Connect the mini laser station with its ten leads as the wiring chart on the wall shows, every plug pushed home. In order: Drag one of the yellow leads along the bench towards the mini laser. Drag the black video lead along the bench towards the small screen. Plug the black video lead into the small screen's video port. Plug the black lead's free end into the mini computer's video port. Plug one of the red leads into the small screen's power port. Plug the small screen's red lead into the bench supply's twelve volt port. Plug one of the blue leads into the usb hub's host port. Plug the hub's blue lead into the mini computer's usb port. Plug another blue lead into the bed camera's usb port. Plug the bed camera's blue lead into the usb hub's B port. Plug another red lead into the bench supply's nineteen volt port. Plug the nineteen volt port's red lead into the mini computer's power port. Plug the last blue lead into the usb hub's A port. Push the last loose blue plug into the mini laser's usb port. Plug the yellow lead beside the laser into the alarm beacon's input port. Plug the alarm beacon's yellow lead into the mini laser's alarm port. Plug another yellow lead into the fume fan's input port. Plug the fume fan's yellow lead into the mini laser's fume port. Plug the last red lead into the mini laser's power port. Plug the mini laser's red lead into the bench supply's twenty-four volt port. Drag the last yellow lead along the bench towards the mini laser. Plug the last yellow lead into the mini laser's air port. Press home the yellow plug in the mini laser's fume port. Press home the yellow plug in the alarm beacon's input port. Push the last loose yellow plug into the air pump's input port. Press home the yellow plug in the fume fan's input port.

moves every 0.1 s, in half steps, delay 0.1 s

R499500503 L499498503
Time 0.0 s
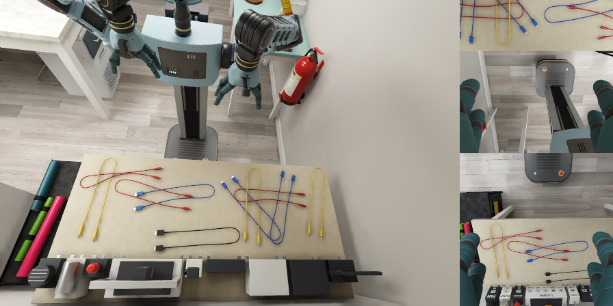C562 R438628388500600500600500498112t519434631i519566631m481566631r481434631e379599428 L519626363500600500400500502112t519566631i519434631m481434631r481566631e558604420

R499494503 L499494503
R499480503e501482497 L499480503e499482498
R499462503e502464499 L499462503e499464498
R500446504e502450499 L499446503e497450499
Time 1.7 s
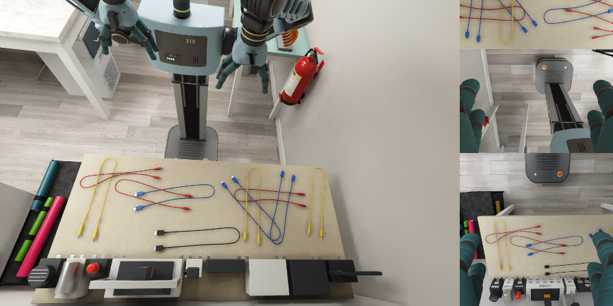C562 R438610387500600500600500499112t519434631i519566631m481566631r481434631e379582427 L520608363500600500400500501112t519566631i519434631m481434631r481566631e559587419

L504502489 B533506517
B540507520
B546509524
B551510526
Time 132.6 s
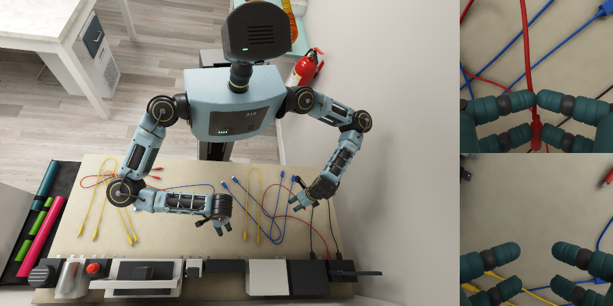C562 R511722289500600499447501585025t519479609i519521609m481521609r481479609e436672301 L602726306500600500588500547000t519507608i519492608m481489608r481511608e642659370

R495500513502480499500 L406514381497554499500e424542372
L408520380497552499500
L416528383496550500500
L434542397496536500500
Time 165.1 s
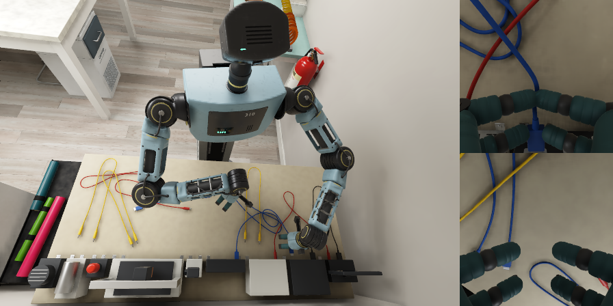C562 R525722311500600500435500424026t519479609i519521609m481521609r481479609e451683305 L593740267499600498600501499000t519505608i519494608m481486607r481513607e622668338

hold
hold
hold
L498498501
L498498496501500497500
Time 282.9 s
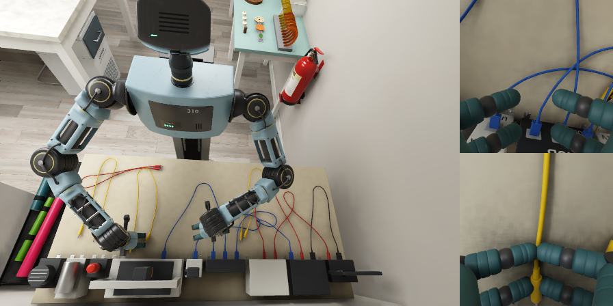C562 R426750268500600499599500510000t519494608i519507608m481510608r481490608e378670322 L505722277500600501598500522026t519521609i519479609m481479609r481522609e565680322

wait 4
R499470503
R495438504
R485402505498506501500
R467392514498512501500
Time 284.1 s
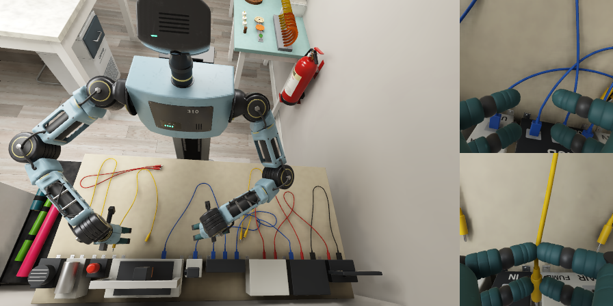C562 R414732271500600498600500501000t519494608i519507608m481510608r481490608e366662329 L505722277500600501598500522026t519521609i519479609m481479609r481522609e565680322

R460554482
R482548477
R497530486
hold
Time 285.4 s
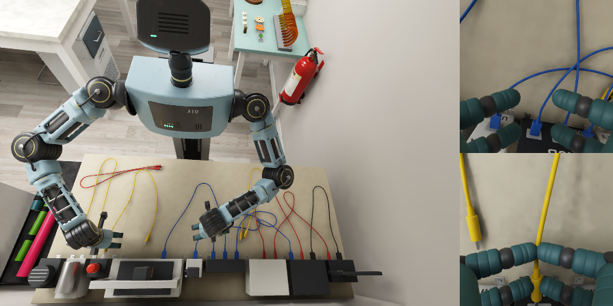C562 R406741268500600498600500500000t519494608i519507608m481510608r481490608e366664331 L505722277500600501598500522026t519521609i519479609m481479609r481522609e565680322

R503500492
R502500490
R502498490
R502498490
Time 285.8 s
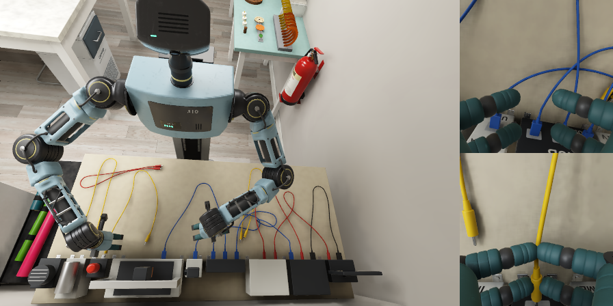C562 R407741266500600498600500500000t519494608i519507608m481510608r481490608e367665329 L505722277500600501598500522026t519521609i519479609m481479609r481522609e565680322

R501498488
R501498488
R500498487498500501500
R501500484
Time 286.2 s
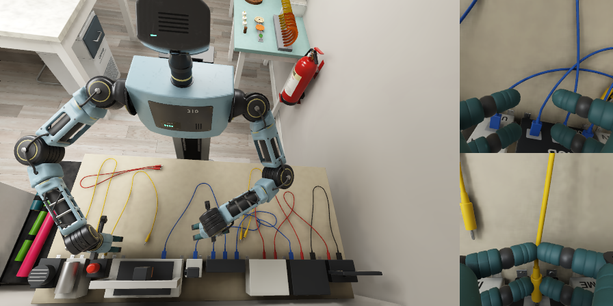C562 R407741264500600498600500500000t519495608i519507608m481510608r481490608e368665328 L505722277500600501598500522026t519521609i519479609m481479609r481522609e565680322

R501500484
R501498484
R500498482
R502500499
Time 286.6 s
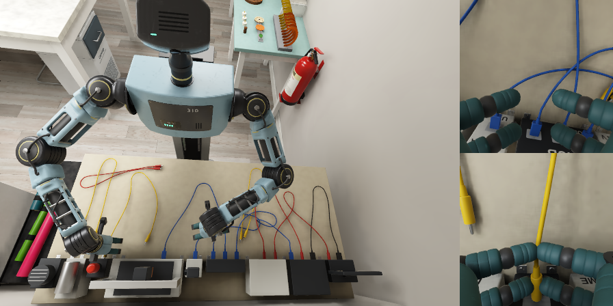C562 R407741263500600497600500500000t519495608i519507608m481510608r481490608e369665327 L505722277500600501598500521026t519521609i519479609m481479609r481522609e565680322

hold
hold
Rm500491494
hold
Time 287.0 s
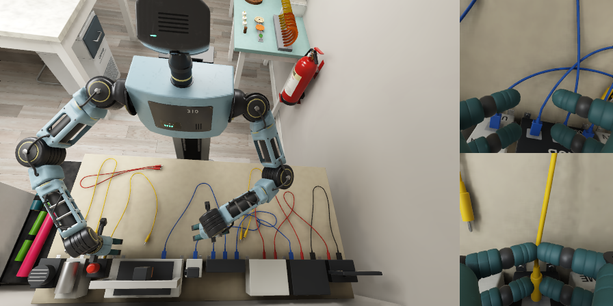C562 R407741262500600497600500500000t519495608i519507608m481510608r481490608e369665327 L505722277500600501598500522026t519521609i519479609m481479609r481522609e565680322

hold
R501500502
Rt500503497i500493495m500493495r500507495
R500500504t500497499i500500498m500499498r500501498
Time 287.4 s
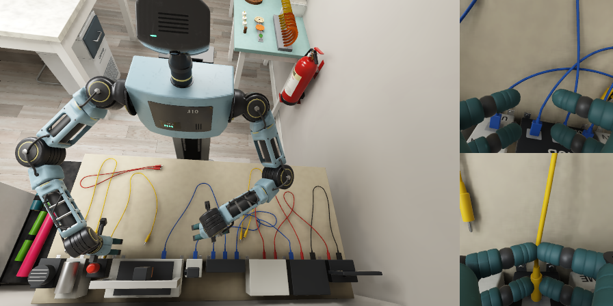C562 R407741262500600497600500500000t519494608i519507608m481510608r481490608e369665327 L505722277500600501598500522026t519521609i519479609m481479609r481522609e565680322

Rt500490501i500508501m500506501r500494501
Rt500488501i500511501m500508501r500492501
Rt500489501i500511501m500508501r500492501
Rt500495501i500506501m500505501r500495501
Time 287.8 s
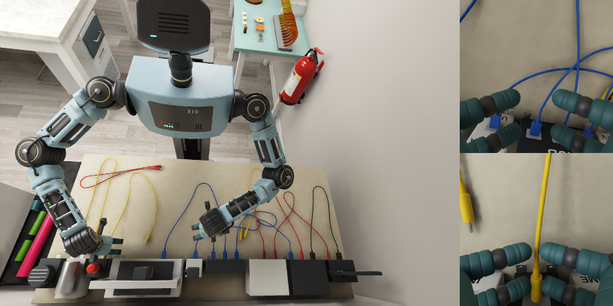C562 R407742262500600497600500500014t519484609i519514609m481515609r481485609e369665327 L505722277500600501598500522026t519521609i519479609m481479609r481522609e565680322

Ri500502500m500502500r500498500
Rt500501500
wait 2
R502480504
R502454508
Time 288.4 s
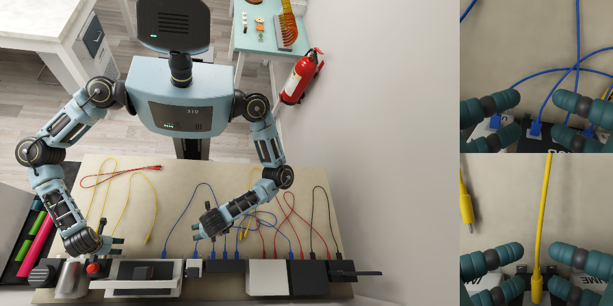C562 R407741263500600497600500500020t519482609i519518609m481518609r481482609e369665327 L505722277500600501598500522026t519521609i519479609m481479609r481522609e565680322

R520430517500502500500
R549420527502504499500
R581434534502510499500
R609460540504514500500
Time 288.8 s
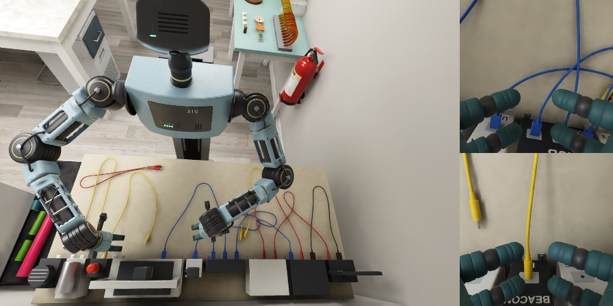C562 R412730266500600497600500498020t519482609i519518609m481518609r481482609e367662328 L505722277500600501598500522026t519521609i519479609m481479609r481522609e565680322

R625484541504516500500
R629498541504518500500
R617502539504516498500e557522461
R599502534504514498500e550516466
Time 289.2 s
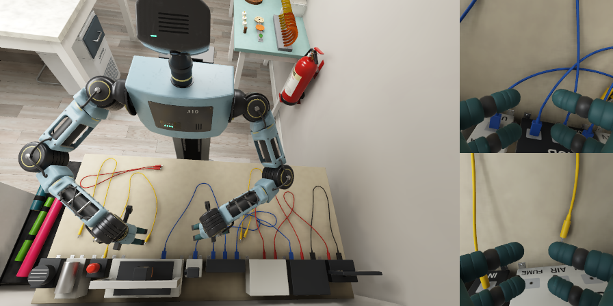C562 R433727272499600500599501488020t519482609i519518609m481518609r481482609e373665323 L505722277500600501598500522026t519521609i519479609m481479609r481522609e565680322

R567500523502510499500
hold
R512498505
hold
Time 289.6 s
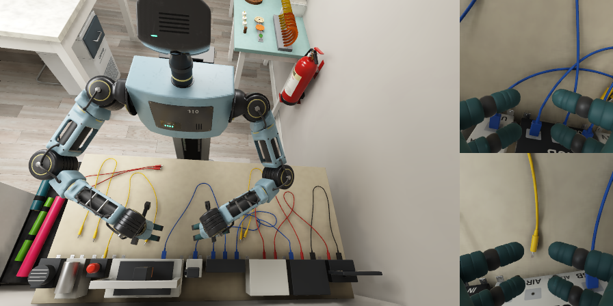C562 R443727276499600501598501482020t519482609i519518609m481518609r481482609e380667318 L505722277500600501598500522026t519521609i519479609m481479609r481522609e565680322

hold
R499504503
R500528504499508498500
R499558507499516498500
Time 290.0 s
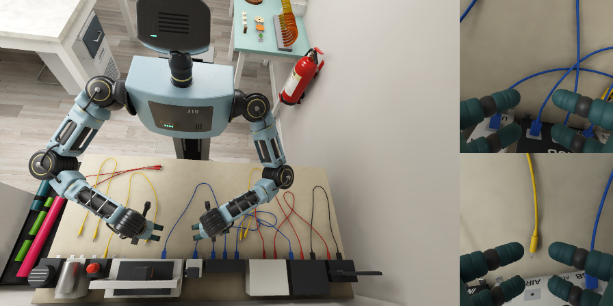C562 R444728276500600501598500482020t519482609i519518609m481518609r481482609e380667318 L505722277500600501598500522026t519521609i519479609m481479609r481522609e565680322

R500586509499522498500
R500598509497522499500
R499592507498516501500
R498574505
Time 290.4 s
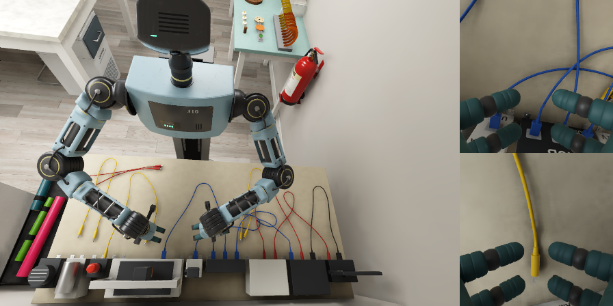C562 R443744277500600501595500469020t519482609i519518609m481518609r481481609e383674321 L505722277500600501598500522026t519521609i519479609m481479609r481522609e565680322

R500544504
hold
hold
Rr500500501
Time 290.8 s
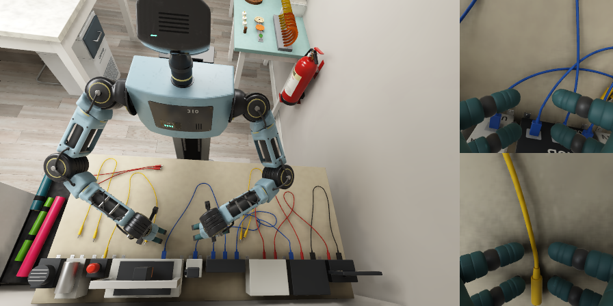C562 R443750277500600500595500468019t519482609i519518609m481518609r481482609e384676322 L505722277500600501598500522026t519521609i519479609m481479609r481522609e565679322

Rm500500501
Rt500504501i500496501m500496501r500505501
R499506503
Rt500505500i500495500m500495500
Rt500505500i500495500m500495500r500505500
Rt500505500i500495500m500495500r500505500
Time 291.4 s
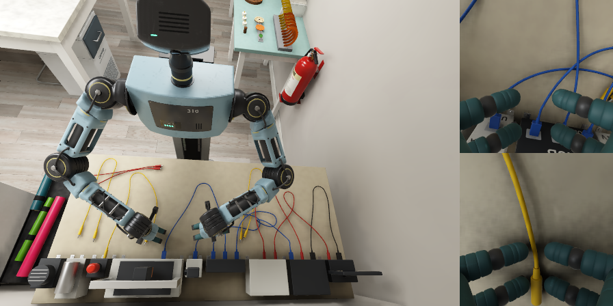C562 R443750277500600500595500468011t519486609i519514609m481514609r481486609e384676322 L505722277500600501598500522026t519521609i519479609m481479609r481522609e565679322

Rt500504501i500496501m500496501
R499506503t500504501i500496501m500501501r500499501
Rt500504501i500496501
Rt500505500i500495500
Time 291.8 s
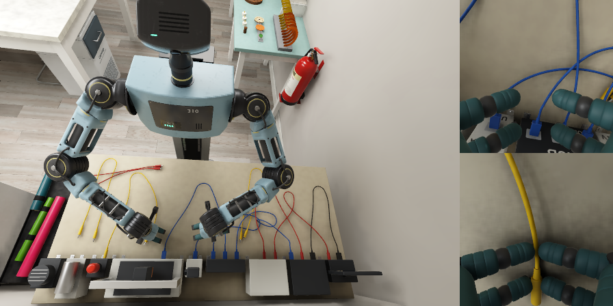C562 R444750277500600500595500468001t519492609i519509609m481511609r481489609e384676322 L505722277500600501598500522026t519521609i519479609m481479609r481522609e565680322

Rt500501499i500499499m500498499r500502499
Rt500503497i500494496m500493496r500506496
Rt500505495i500491493m500490493r500510493
Rt500507495i500489493m500489493r500510493
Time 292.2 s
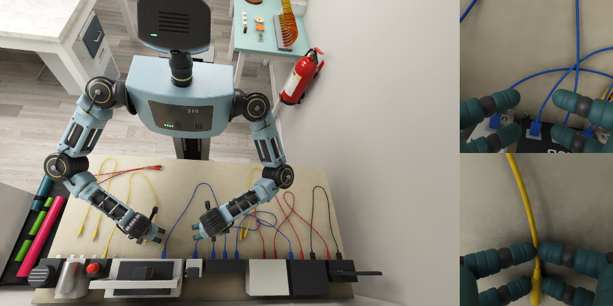C562 R443750277500600500595500468000t519493608i519509608m481511608r481489608e384676322 L505722277500600501598500522026t519521609i519479609m481479609r481522609e565680322

R499504503r500510494
Ri500491494m500491494
hold
hold
R499464503
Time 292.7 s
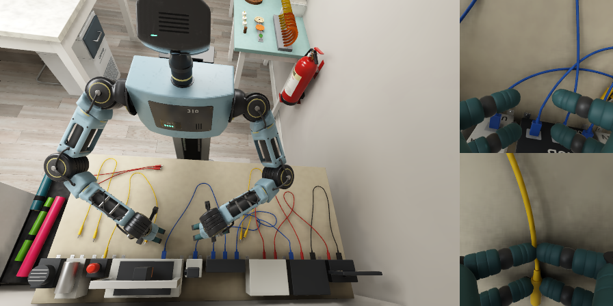C562 R443750277500600500595500468000t519494608i519507607m481510607r481490607e384676322 L505722277500600501598500522026t519521609i519479609m481479609r481522609e565680322

R502432499500496500500
R512420483499480498500
R524440468498460501500
R533478457498452501500t500505496
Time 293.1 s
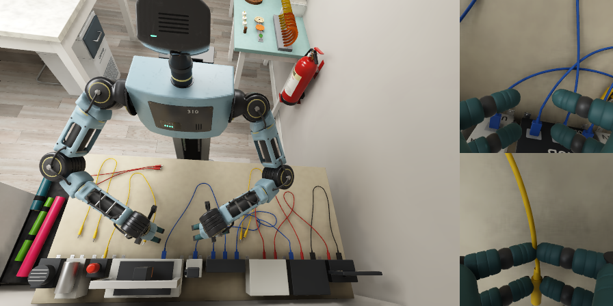C562 R444740276501600499597499475000t519494608i519507608m481510608r481490608e383672319 L505722277500600501598500522026t519521609i519479609m481479609r481522609e565680322

R532512456498454501500
R521520470498470501500
R511512486
hold
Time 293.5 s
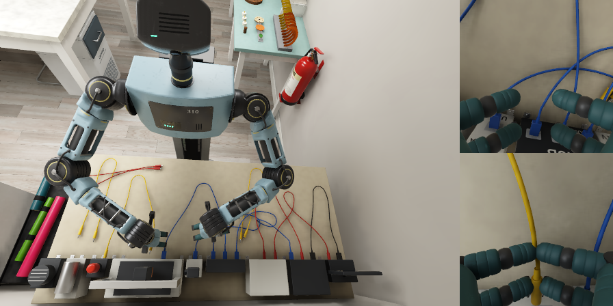C562 R449741269500600499600500499000t519494608i519507607m481510608r481490608e390672316 L505722277500600501598500522026t519521609i519479609m481479609r481522609e565680322

hold
hold
hold
hold
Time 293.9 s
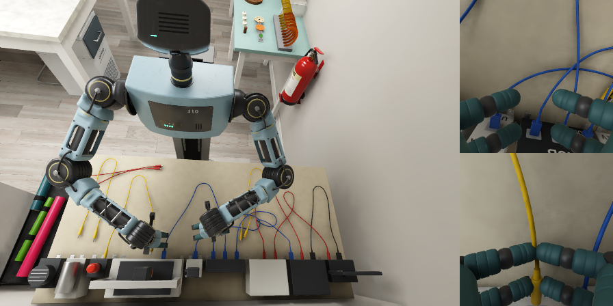C562 R449741269500600499600500499000t519494608i519507607m481510608r481490608e390672316 L505722277500600501598500522026t519521609i519479609m481479609r481522609e565680322

R499498498504498500500
R497498495511494499500
R498496492513494498500
R498498492511494499500
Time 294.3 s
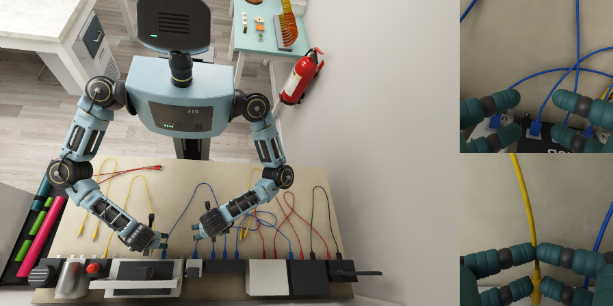C562 R449741268500600503600500502000t519494608i519507607m481510608r481490608e391672314 L505722277500600501598500522026t519521609i519479609m481479609r481522609e565680322

R498498492
R500498491
R500498491
R499498489
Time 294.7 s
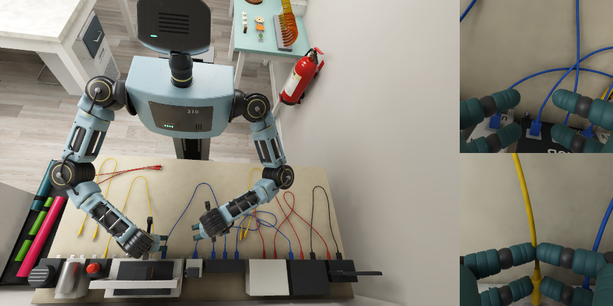C562 R449741266500600506600499503000t519494608i519507607m481510608r481490608e393672314 L505722277500600501598500522026t519521609i519479609m481479609r481522609e565680322

R499500489500500500500
R498500487
R499498485
R498498483
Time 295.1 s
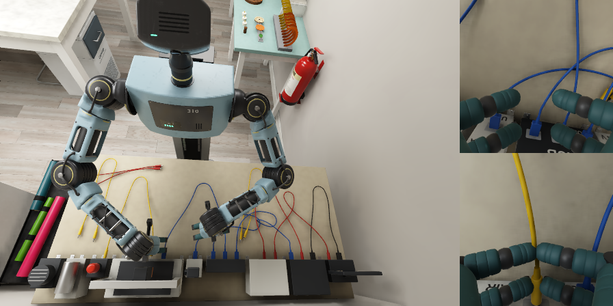C562 R449741264500600506600499503000t519494608i519507607m481510608r481490608e394671313 L505722277500600501598500522026t519521609i519479609m481479609r481522609e565680322

R498498483
R498498483
R499498480
R499502480t500505497i500493495m500493496r500506496
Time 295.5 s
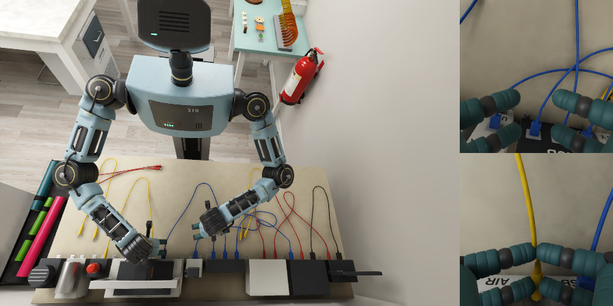C562 R449741263500600506600499503000t519494608i519507607m481510607r481492607e396671312 L505722277500600501598500521026t519521609i519479609m481479609r481522609e565679322

R498502483
R500502500i500492495m500492495r500507495
hold
hold
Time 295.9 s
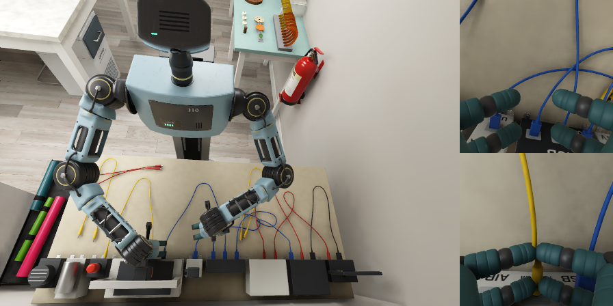C562 R449740262501600506600499503000t519494608i519507607m481509608r481491607e397671312 L505722277500600501598500522026t519521609i519479609m481479609r481522609e565679322

hold
R499502503t500506496
hold
R501500502500500500500
Rm500491494
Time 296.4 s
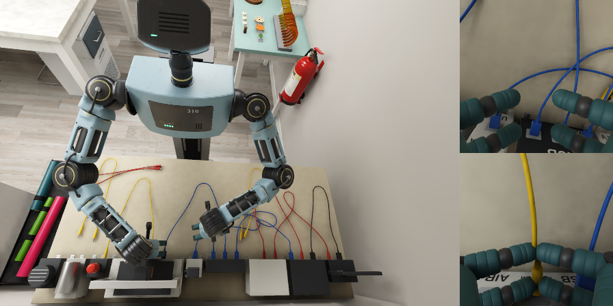C562 R449740262501600506600499503000t519494608i519507607m481509608r481492607e396671312 L505722277500600501598500522026t519521609i519479609m481479609r481522609e565680322

hold
Ri500491494r500508494
R501498502
hold
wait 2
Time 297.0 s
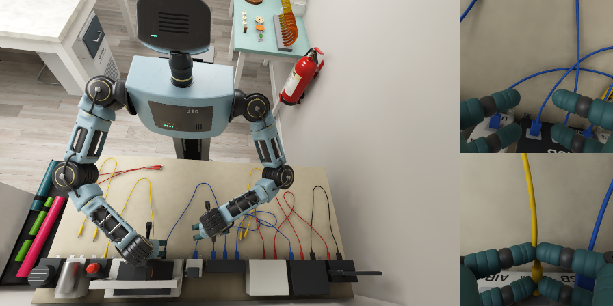C562 R449740262501600506600499503000t519494608i519507608m481509608r481491608e396671312 L505722277500600501598500522026t519521609i519479609m481479609r481522609e565680322

R499500503
R499502503t500504497i500493495m500493495r500506495
R497504504t500498499i500500498m500499498r500501498
Rt500493501i500506501m500504501r500496501
Rt500492501i500508501m500506501r500494501
R499504503t500492502i500508502m500506502r500493502
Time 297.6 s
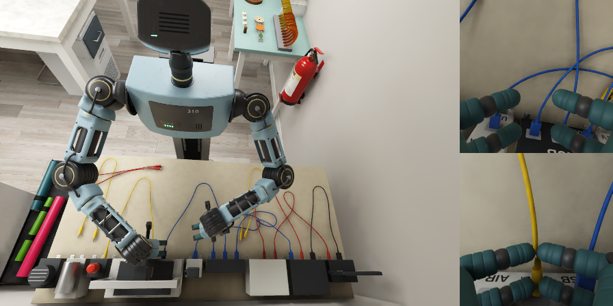C562 R449741262501600506600499503006t519488608i519511608m481512608r481489608e396671312 L505722277500600501598500522026t519521609i519479609m481479609r481522609e565680322

Rt500496501i500505501m500505502
Rt500499501i500501501m500502501r500498501
hold
Rt500501500i500499500m500499500r500501500
hold
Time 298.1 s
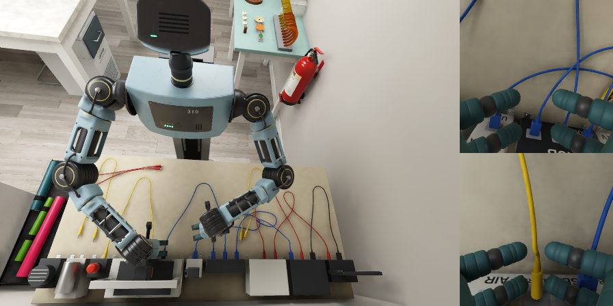C562 R449741262501600506600499503013t519485609i519515609m481515609r481485609e396671312 L505722277500600501598500522026t519521609i519479609m481479609r481522609e565680322

R500502509498502501500
R501504520496504502500
R501508529492506502500
R501508533491506500500
R500506527494504501500
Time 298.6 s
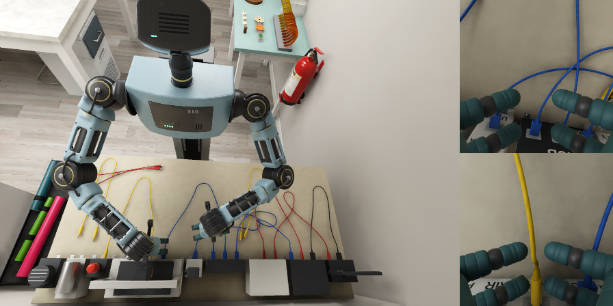C562 R449742264500600504600500501013t519485609i519515609m481515609r481485609e394672313 L505722277500600501598500522026t519521609i519479609m481479609r481522609e565680322

R499502516
R501500506498500501500
hold
hold
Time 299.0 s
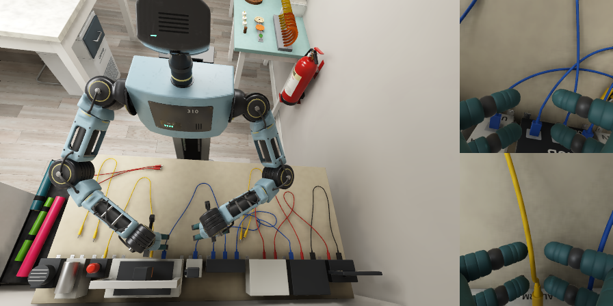C562 R449743267500600501600500499013t519485609i519515609m481515609r481485609e392673315 L505722277500600501598500522026t519521609i519479609m481479609r481522609e565680322

R501496502
R500494500
hold
hold
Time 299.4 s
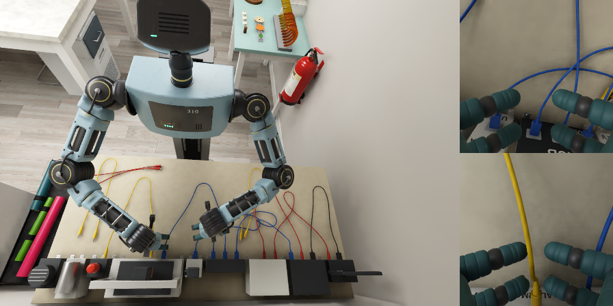C562 R449742267499600501600501500013t519485609i519515609m481515609r481485609e392673315 L505722277500600501598500522026t519521609i519479609m481479609r481522609e565680322

hold
Rt500505500i500495500m500495500r500505500
hold
Rt500505500i500495500m500495500r500505500
Rt500505500i500495500m500495500r500505500
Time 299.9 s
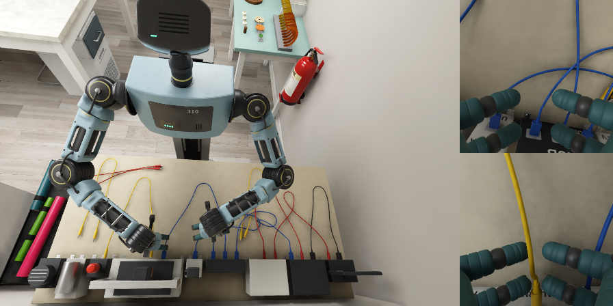C562 R449742267499600501600501500005t519489609i519511609m481511609r481489609e392673315 L505722277500600501598500522026t519521609i519479609m481479609r481522609e565680322

Rt500505500i500495500m500497500r500501500
Rt500505500i500495500m500500499r500499500
Rt500505500i500495500r500499499
Rt500505499i500494499
